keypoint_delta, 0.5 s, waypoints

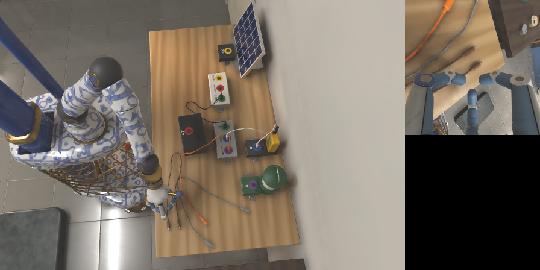R -170 1182 160, 15 82 -55, -74 -28 -61, 25, tips 0 -20 132, 18 11 132, -18 10 132. Base. Camera 2034, -2 93 38, 100 2 0

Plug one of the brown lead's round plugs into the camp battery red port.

R507527486497501497486498497t500499501i500500500m500501500 B500500500
